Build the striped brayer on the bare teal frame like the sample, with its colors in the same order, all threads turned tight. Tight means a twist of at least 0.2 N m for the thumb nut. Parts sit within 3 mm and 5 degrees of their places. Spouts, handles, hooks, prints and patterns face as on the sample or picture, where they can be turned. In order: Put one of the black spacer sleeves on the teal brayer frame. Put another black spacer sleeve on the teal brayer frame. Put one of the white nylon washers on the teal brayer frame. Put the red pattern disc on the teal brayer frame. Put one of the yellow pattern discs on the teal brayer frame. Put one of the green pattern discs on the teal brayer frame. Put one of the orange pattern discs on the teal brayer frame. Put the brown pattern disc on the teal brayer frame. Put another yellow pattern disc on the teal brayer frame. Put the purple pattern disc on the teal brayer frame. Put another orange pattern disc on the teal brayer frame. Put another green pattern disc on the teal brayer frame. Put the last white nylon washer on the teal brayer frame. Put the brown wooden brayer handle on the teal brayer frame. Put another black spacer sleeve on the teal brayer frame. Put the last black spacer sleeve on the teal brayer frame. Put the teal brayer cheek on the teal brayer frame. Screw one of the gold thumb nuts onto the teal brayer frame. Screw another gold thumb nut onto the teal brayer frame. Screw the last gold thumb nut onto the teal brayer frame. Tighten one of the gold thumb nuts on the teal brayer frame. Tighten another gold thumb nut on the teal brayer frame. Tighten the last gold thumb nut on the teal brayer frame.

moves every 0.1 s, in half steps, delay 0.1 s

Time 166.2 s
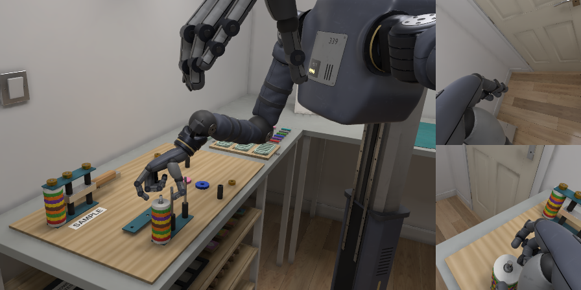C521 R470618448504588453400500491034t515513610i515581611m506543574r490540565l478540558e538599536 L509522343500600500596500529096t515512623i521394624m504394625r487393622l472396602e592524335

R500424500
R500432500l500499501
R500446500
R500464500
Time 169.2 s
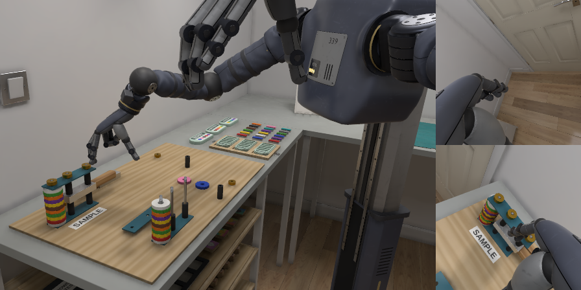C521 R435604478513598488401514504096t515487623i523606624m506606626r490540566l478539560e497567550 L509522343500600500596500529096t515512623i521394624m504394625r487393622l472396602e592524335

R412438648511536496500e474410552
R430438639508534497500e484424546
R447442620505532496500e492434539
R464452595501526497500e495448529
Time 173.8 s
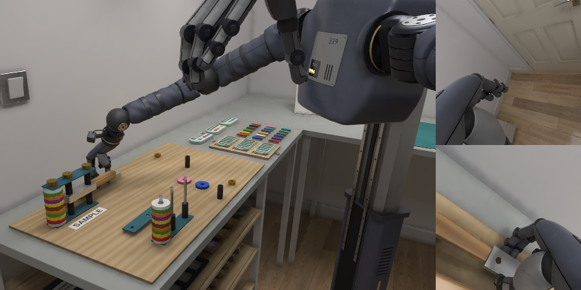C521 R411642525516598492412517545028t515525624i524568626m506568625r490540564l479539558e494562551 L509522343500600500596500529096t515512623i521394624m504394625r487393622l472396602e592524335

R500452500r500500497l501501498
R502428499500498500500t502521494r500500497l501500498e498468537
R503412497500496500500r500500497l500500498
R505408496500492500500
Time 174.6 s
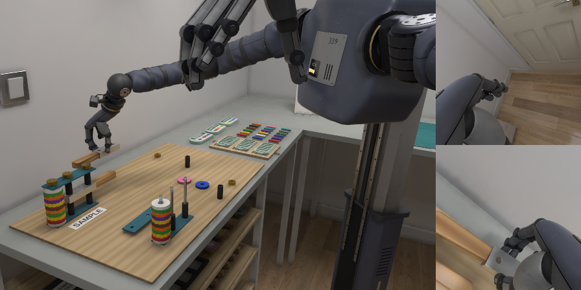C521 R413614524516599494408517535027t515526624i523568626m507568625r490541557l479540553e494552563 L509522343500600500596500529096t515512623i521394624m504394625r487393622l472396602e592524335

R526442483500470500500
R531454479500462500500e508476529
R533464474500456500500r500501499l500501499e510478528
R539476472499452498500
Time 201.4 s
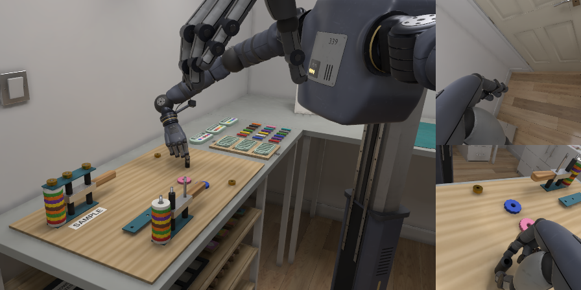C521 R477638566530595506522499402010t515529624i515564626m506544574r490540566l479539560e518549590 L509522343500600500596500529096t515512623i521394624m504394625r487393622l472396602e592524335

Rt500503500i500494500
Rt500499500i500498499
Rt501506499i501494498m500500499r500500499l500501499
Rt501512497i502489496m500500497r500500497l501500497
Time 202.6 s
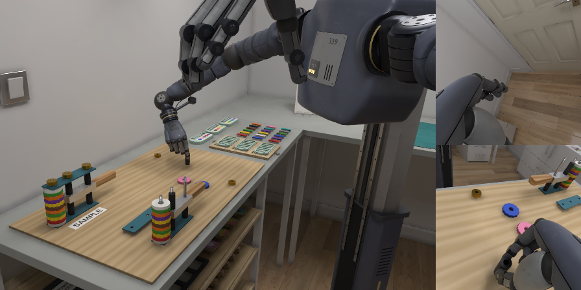C521 R478634564530595506522499402004t515532624i516559626m506544567r491540559l479539554e518547592 L509522343500600500596500529096t515512623i521394624m504394625r487393622l472396602e592524335

R506462421m500500497
R507462404m500500497r500501499l500501499e494486500
R506462396499502498500e490492495
R508462396e484498491
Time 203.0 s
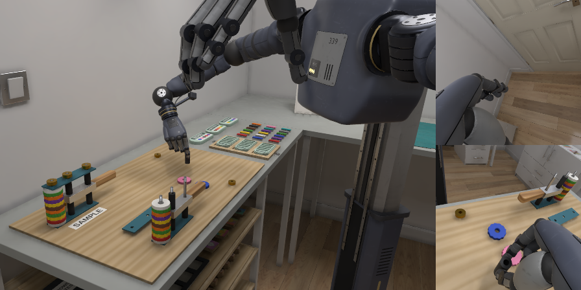C521 R479626547530595506522499402004t515532624i516559626m506544564r490541557l479541552e519544593 L509522343500600500596500529096t515512623i521394624m504394625r487393622l472396602e592524335

R508462396500502500500m500501499r500501499l500501499
R508462396
R508462396
R508462396
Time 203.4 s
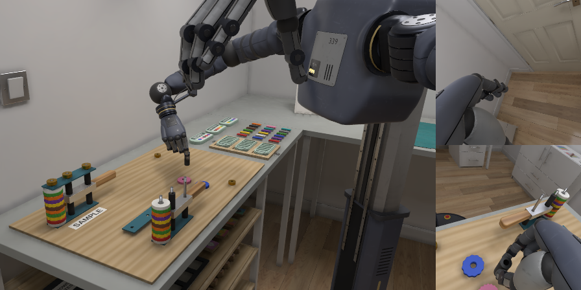C521 R480619527530595506521500402005t515532624i516559626m506545563r490542556l478542551e515544590 L509522343500600500596500529096t515512623i521394624m504394625r487393622l472396602e592524335

R505462394498502501500
R505462394
R508462396
R508462397499502498500e457512449
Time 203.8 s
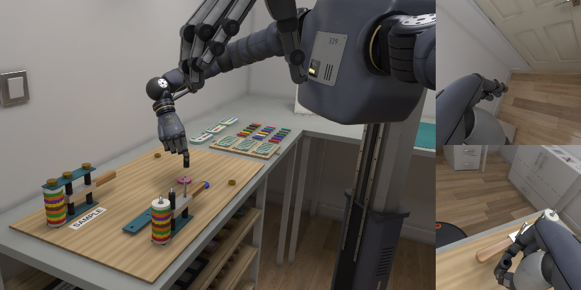C521 R481610502530595505520499402005t515532624i516559626m506545563r490542556l478542551e508549583 L509522343500600500596500529096t515512623i521394624m504394625r487393622l472396602e592524335

R508464402
R507468411
R506478428
R504490450
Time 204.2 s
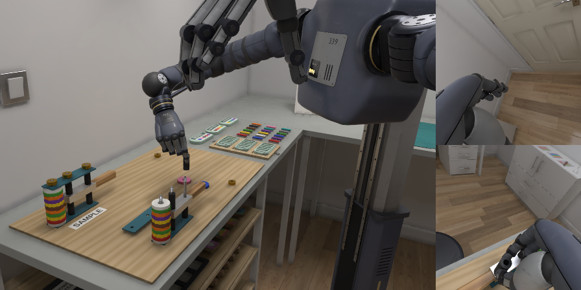C521 R482604484531595505520499402005t515532624i516559626m506545563r490542556l478542551e499552572 L509522343500600500596500529096t515512623i521394624m504394625r487393622l472396602e592524335

R501506474
R500516489
R501514497
hold
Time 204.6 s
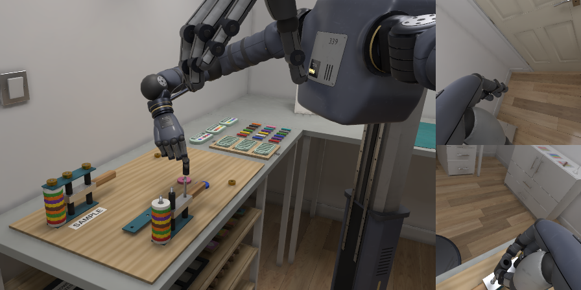C521 R483604476531595505520499402005t515532624i516559626m506545563r490542556l478542551e497554566 L509522343500600500596500529096t515512623i521394624m504394625r487393622l472396602e592524335

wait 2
R498500501
R495500498t500514496r499501500
R495502498
R497506499
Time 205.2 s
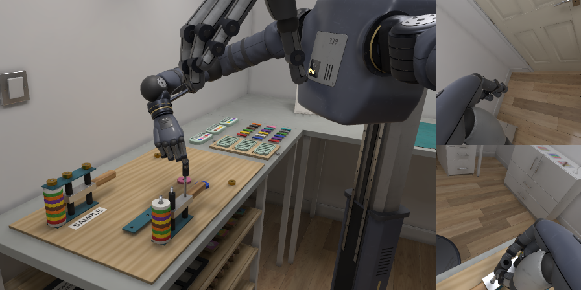C521 R482605476531595505520499402005t515532624i516559626m506545563r490542556l478542551e497554566 L509522343500600500596500529096t515512623i521394624m504394625r487393622l472396602e592524335

R500510500
R502510499
R502510499
R500510500
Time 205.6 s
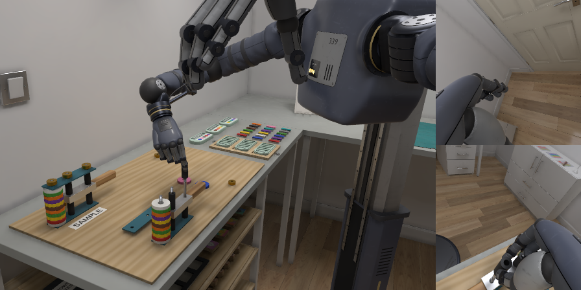C521 R482606476531595505519499402005t515532624i516559626m506545563r489543556l478542551e497555566 L509522343500600500596500529096t515512623i521394624m504394625r487393622l472396602e592524335

R500508500
R500504500
hold
hold
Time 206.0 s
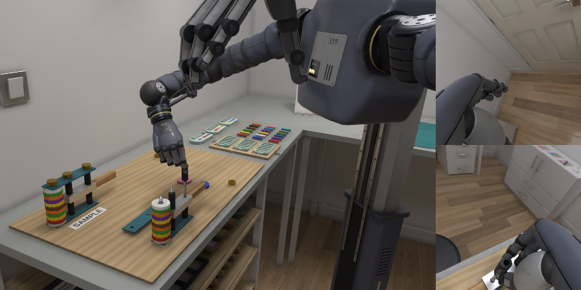C521 R482608476531595505520499402005t515532624i516559626m506545563r489543556l478542551e497556565 L509522343500600500596500529096t515512623i521394624m504394625r487393622l472396602e592524335

R500510500
R500522500
R500534500
R500540500
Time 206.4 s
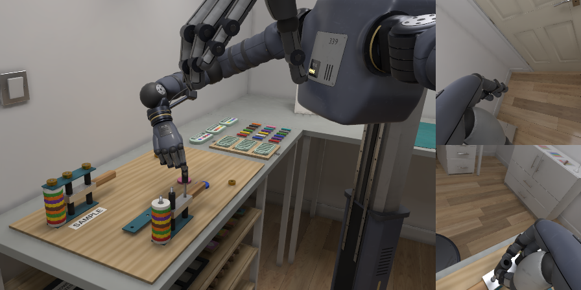C521 R482610476531595505520499402005t515532624i516559626m506545563r489543556l478542551e497557565 L509522343500600500596500529096t515512623i521394624m504394625r487393622l472396602e592524335

R500542500
R500536500
R500528500
R500520500
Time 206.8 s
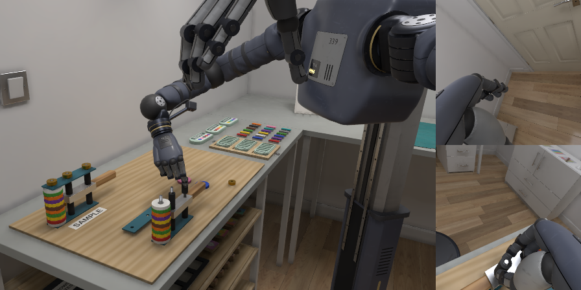C521 R482618476531595505520499402005t515532624i516559626m506545563r489543556l478542551e498560563 L509522343500600500596500529096t515512623i521394624m504394625r487393622l472396602e592524335

R500512500
hold
hold
Rt501510497i502490497
Rt500504499i500496499
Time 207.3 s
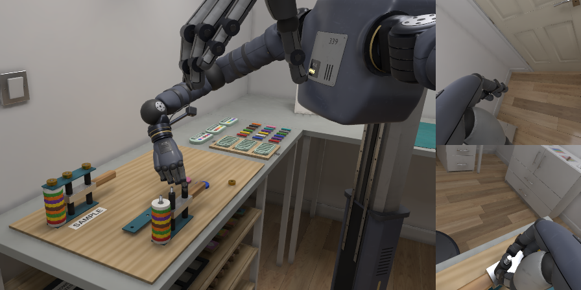C521 R482621476531595505520499402006t515531624i516559626m506545563r489543556l478542551e499561563 L509522343500600500596500529096t515512623i521394624m504394625r487393622l472396602e592524335

Rt500499500i500501500
Rt500498500i500502500
Rt500497500i500503500
Rt500496500i499504500
Rt500496500i499506500m500499505r500498503l500498504
Rt500499500m500499504r500499503l500499503
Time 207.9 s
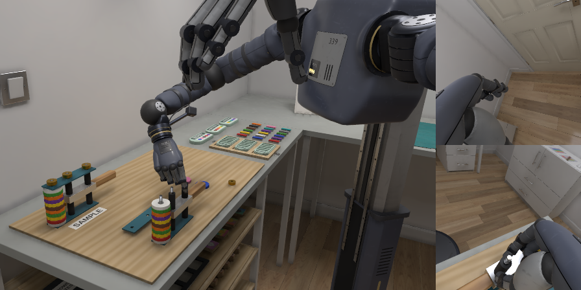C521 R482621476531595505520499402012t515527624i515563626m506545563r489543556l478542551e499561563 L509522343500600500596500529096t515512623i521394624m504394625r487393622l472396602e592524335

Rm500499507r500498506l501498505
Rl501500503
Rm500501504r500500504l500500503
Rm500500502r500500502l500500502
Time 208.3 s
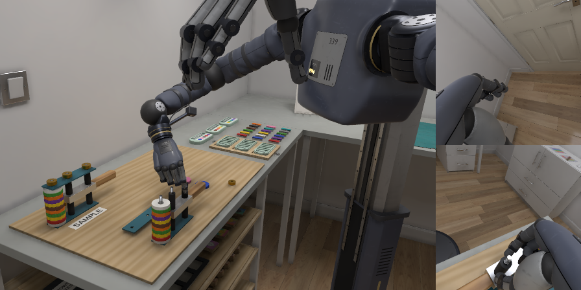C521 R482621476531595505520499402014t515527624i515567626m507544570r490540563l478540556e499561563 L509522343500600500596500529096t515512623i521394624m504394625r487393622l472396602e592524335

R500496500m500500502r500500502
R500484500m500500502r500500502l501500501
R498468501m500500502l501500501e493480509
R500454500r500500501
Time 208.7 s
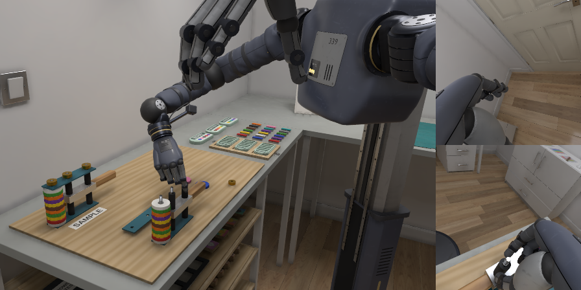C521 R482619476531595505520499402014t515527624i515567626m507544572r490541565l478540558e499561563 L509522343500600500596500529096t515512623i521394624m504394625r487393622l472396602e592524335

R500448500m499500502l500499501
R500454500
R501468502m500500501
R501484502
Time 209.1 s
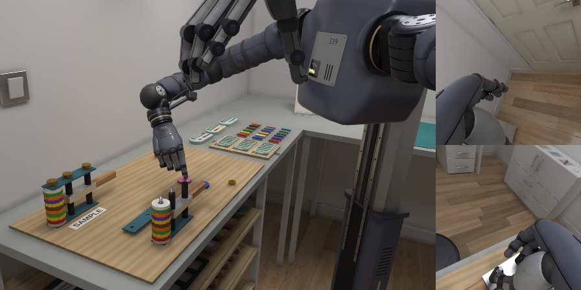C521 R482609476531595505520499402014t515527624i515567626m506544574r490541566l478539559e497556565 L509522343500600500596500529096t515512623i521394624m504394625r487393622l472396602e592524335

hold
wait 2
Rt500499500i500502500
Rt500491502i500511502m499501510
Rt500477502i504525502m498513533
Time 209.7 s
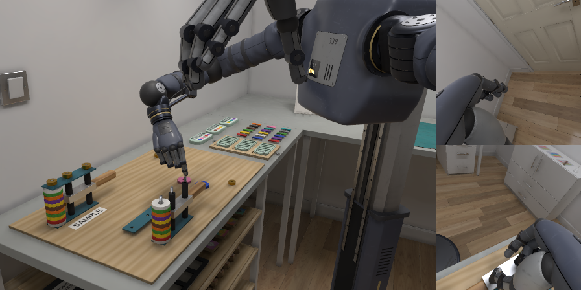C521 R482608476531595505519499402014t515527624i515568626m507544575r490541566l478539559e497555565 L509522343500600500596500529096t515512623i521394624m504394625r487393622l472396602e592524335

Rt500467499i504528499m497540546
Rt500471497i507525497m500559537
Ri506514497m502543516
Rm502524501
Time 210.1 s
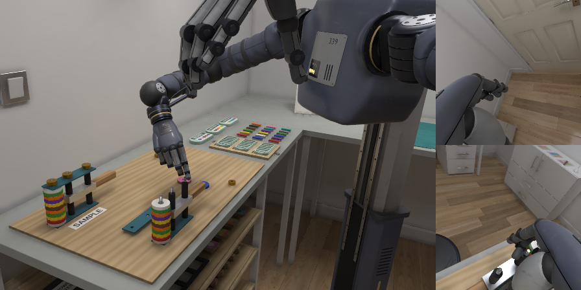C521 R482608476531595505520499402078t515495625i519596627m504581623r490541566l478539559e497555565 L509522343500600500596500529096t515512623i521394624m504394625r487393622l472396602e592524335

Rm501509499
hold
hold
R495498498499496503500t500512501i500488501m500489500
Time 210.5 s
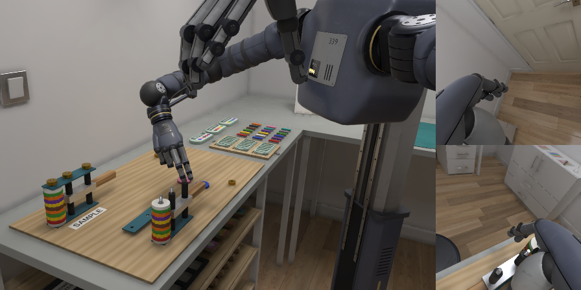C521 R482608476531595505520499402096t515488623i524605624m506605625r490541566l478539559e497555565 L509522343500600500596500529096t515512623i521394624m504394625r487393622l472396602e592524335

R489496498499488503500t500516501i500485501m500488500
R482494496498482505500t500514500i500487500m500488500
R479494495496476508500t500511500i500489500m500488500
R475492494495470510500i500488500m500488500
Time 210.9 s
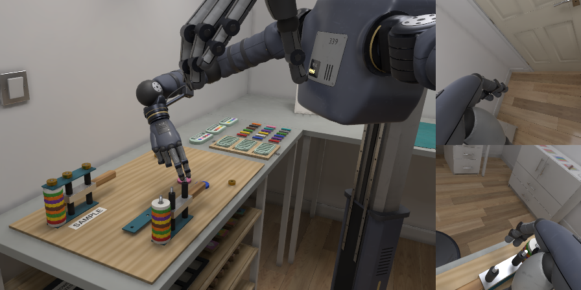C521 R480608476528596506527498404074t515503624i524591625m506594625r490541566l478539559e495555563 L509522343500600500596500529096t515512623i521394624m504394625r487393622l472396602e592524335

R468492494495466510500t500507500i500495500m500489500
R466492495495466510500t500505500i500496500m500495500
R466492495493464511500t500504500i500498500m500497500
R468492494493464511500i500497500
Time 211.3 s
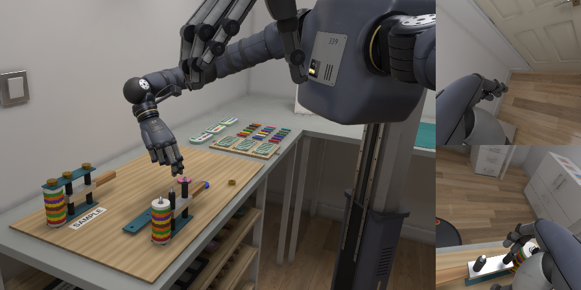C521 R473606474520598508549498413054t515512624i524582625m506580625r490541566l478539559e491555555 L509522343500600500596500529096t515512623i521394624m504394625r487393622l472396602e592524335

R468490494493464511500t500507500i500495500m500496500r500500498l501501498
R466492495493464509500t500502500i500499500m500499500r501500500l501500500
R466492495490464508500t500499500i500501500m500501500r500500501
R468498494490466508500e484486461
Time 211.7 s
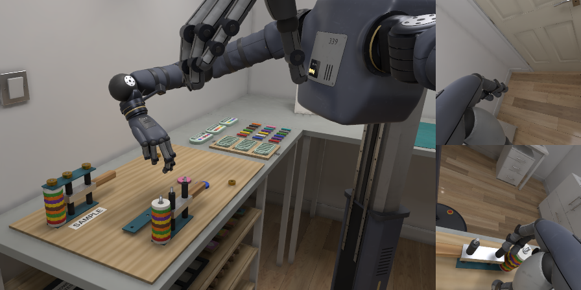C521 R466605473510599507570498429046t515517624i524577625m506578625r490541565l479539558e487553547 L509522343500600500596500529096t515512623i521394624m504394625r487393622l472396602e592524335

R471504495492468507500
R475520496494472506500
R480536497494476506500
R485554499495482504500
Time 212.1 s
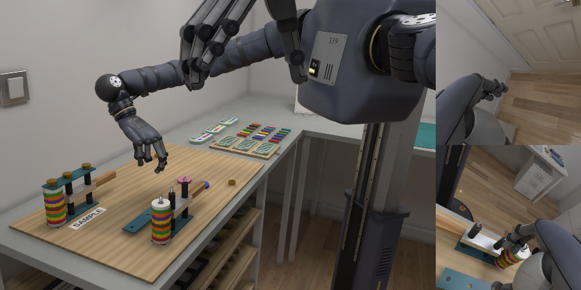C521 R459606472504600502585497448050t515514624i524579625m506580625r490541566l479539559e485551539 L509522343500600500596500529096t515512623i521394624m504394625r487393622l472396602e592524335

R487568500497488503500
R493582498499492503500
R496590499
R500586500
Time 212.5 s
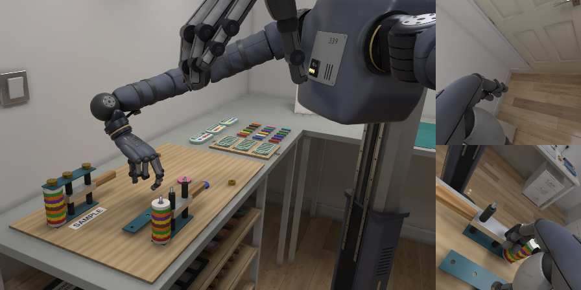C521 R456620472502600499590498457050t515514624i524579625m506580625r490541566l479539559e486556532 L509522343500600500596500529096t515512623i521394624m504394625r487393622l472396602e592524335

R500570500
R500550500
R500534500
R500518500
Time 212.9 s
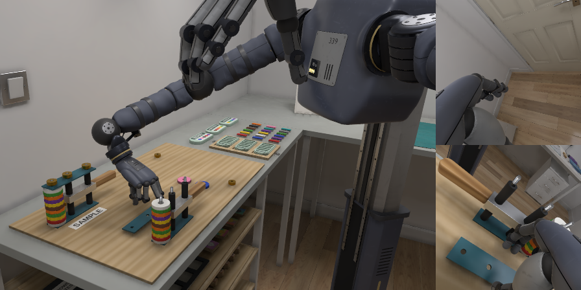C521 R456635472502600500590498457050t515514624i524579625m506580625r490541566l479539559e488561524 L509522343500600500596500529096t515512623i521394624m504394625r487393622l472396602e592524335

hold
hold
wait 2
R498512501
R498524501
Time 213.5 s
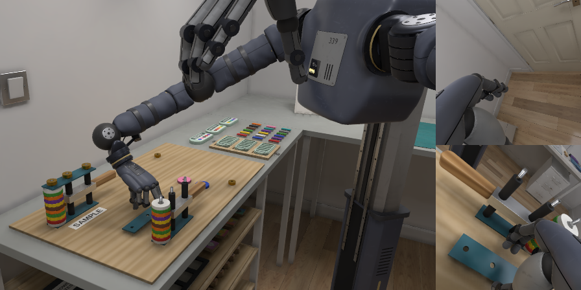C521 R456638472502600500590498457050t515514624i524579625m506580625r490541566l479539559e489562523 L509522343500600500596500529096t515512623i521394624m504394625r487393622l472396602e592524335

R500528500
R500524500
R501514502
hold
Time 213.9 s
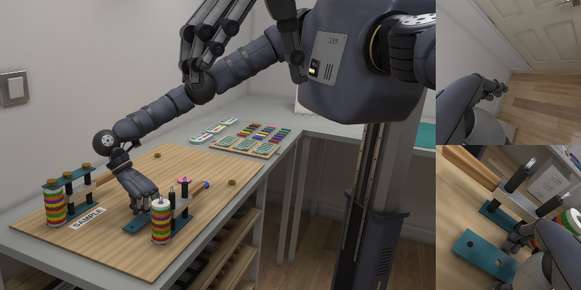C521 R456643472502600500590498457050t515514624i524579625m506580625r490541566l479539559e490563518 L509522343500600500596500529096t515512623i521394624m504394625r487393622l472396602e592524335

hold
hold
Rt500504500i500496500m500496500
Rt500505500i500495500m500495500
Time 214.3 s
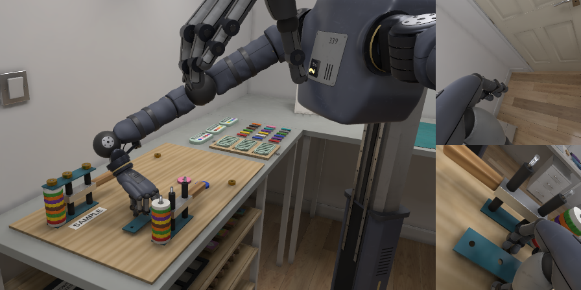C521 R456643472502600500590498457050t515514624i524579625m506580625r490541566l479539559e490563518 L509522343500600500596500529096t515512623i521394624m504394625r487393622l472396602e592524335

R500502500t500505500i500495500m500495500
Rt500504500i500495500m500495500
R500500500t500504500i500495500m500495500
Rt500504500i500495500m500495500
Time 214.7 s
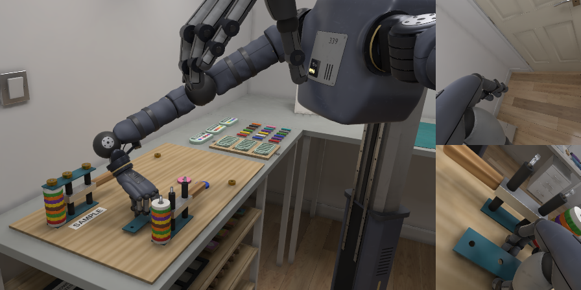C521 R456644472502600500590498457039t515519624i524573625m506574625r490541566l479539559e490563517 L509522343500600500596500529096t515512623i521394624m504394625r487393622l472396602e592524335

Rt500502500i500499500m500499500
Rt501507499i500498499m500498499r500500498l500501499
Rt501511498i499496499m500497499r500500497l501500497
Rl501500497
Rt501511498i499494499m500495498r500500497l501500497
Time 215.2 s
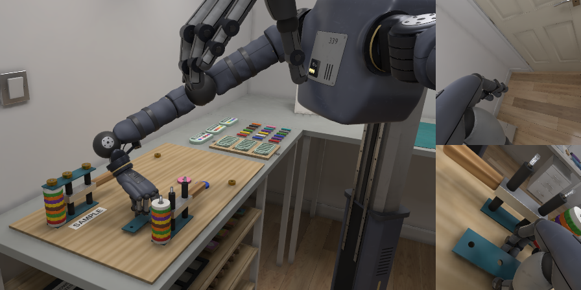C521 R456643472502600500590498457036t515520625i524572625m506572625r490541564l479539558e490563517 L509522343500600500596500529096t515512623i521394624m504394625r487393622l472396602e592524335

Rm500494498r500500497
Rl500500498
Rt500511498m500495499r500500497l500500498
R500494500
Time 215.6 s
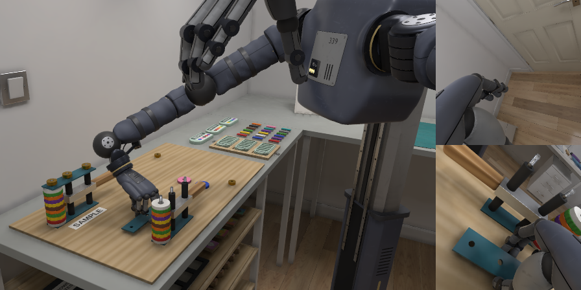C521 R456643472502600500590498457036t515521624i523571625m506571625r490540561l479539555e490563517 L509522343500600500596500529096t515512623i521394624m504394625r487393622l472396602e592524335

R500476500i500494499r500501497l500501498
R500454500e487482543
R500430500500504500500
R503416501500508500500r500501498l500501499
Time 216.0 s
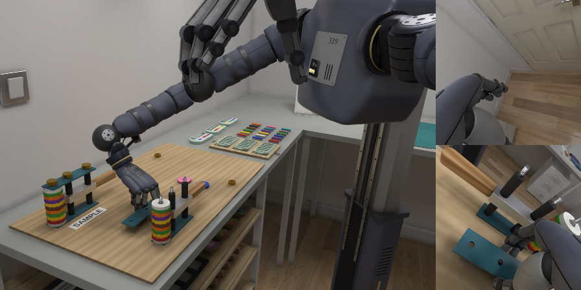C521 R456639472501600500590499457036t515521624i524571625m506572625r490541558l479540553e489562522 L509522343500600500596500529096t515512623i521394624m504394625r487393622l472396602e592524335

R504414501499512498500
R504420499499516498500
R506430498500524500500r500501499l500501499
R508440497500530500500
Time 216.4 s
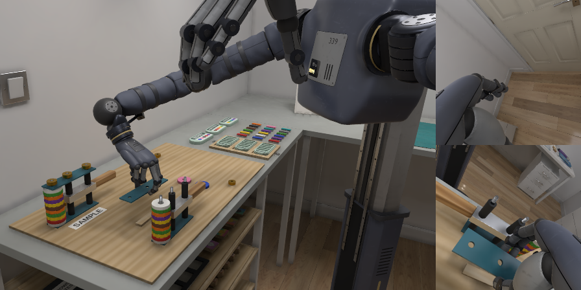C521 R456619472501600499585499448036t515521624i524571625m506572625r490542556l478541551e487557534 L509522343500600500596500529096t515512623i521394624m504394625r487393622l472396602e592524335

R509454497499538498500e505486556
R511466496499546498500
R513478495500554500500
R515488495498560501500
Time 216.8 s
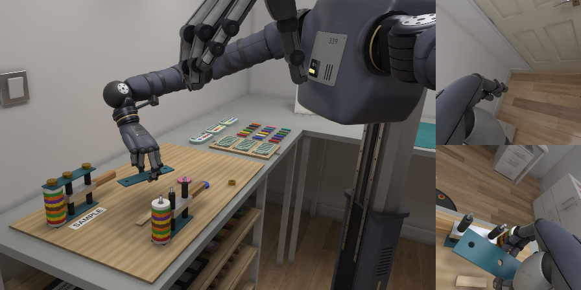C521 R458610471501600499566499425036t515521624i524571625m506572625r490543556l478542551e487554545 L509522343500600500596500529096t515512623i521394624m504394625r487393622l472396602e592524335

R515492495498562501500
R515494495500562500500
R515494495499562498500
R515494495497562499500
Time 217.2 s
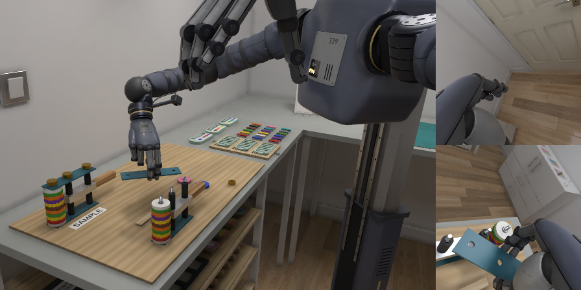C521 R462609469500600499526499404036t515521624i524571625m506572625r490543556l478542551e493555558 L509522343500600500596500529096t515512623i521394624m504394625r487393622l472396602e592524335

R515494495498562501500
R515494495500562500500
R514494493499562498500
R514494493499564498500t502511498
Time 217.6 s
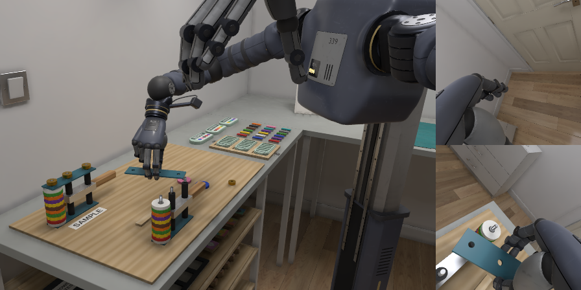C521 R465607468499600498481498402036t515521624i524571625m506572625r490543556l478542551e497555566 L509522343500600500596500529096t515512623i521394624m504394625r487393622l472396602e592524335

R514494493500564500500
R514494493500564500500
R513494493500564500500
R513494493500562500500
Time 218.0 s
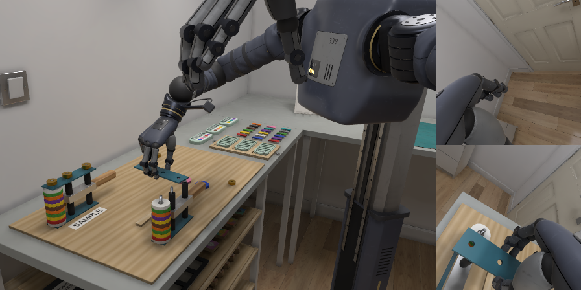C521 R468606467499600498439498420036t516521624i524571625m506572625r490543556l478542551e500560566 L509522343500600500596500529096t515512623i521394624m504394625r487393622l472396602e592524335

R514494493500562500500e504536463
R514494493500564500500e501536453
R515494495500564500500
R515494495502562499500
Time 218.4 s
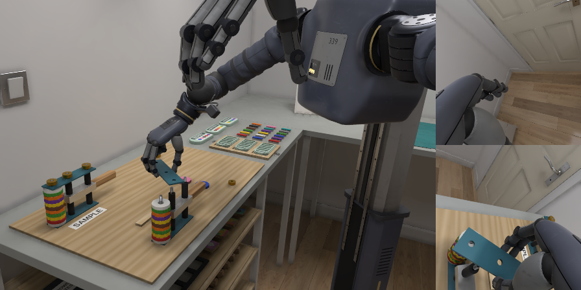C521 R471605465499600498410498456036t516521624i524571625m506572625r490543556l478542551e501568559 L509522343500600500596500529096t515512623i521394624m504394625r487393622l472396602e592524335

R514496493502562499500
R514496493502562499500
R514496493502562499500
R514494491502558499500e494512430
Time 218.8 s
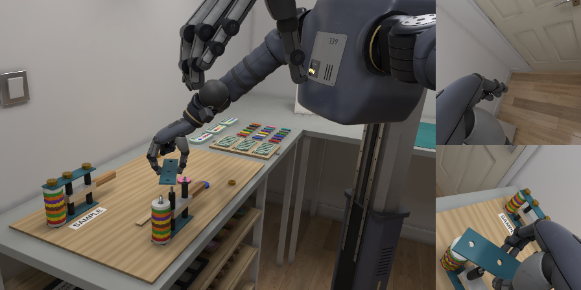C521 R474604464498600499400498500036t516521624i524571625m506572625r490543556l478542551e503576545 L509522343500600500596500529096t515512623i521394624m504394625r487393622l472396602e592524335

R513496489500542500500e442444457
R507500495500530500500e417404482
R500502506502524499500e434412487
R501502504501520497500e455434480
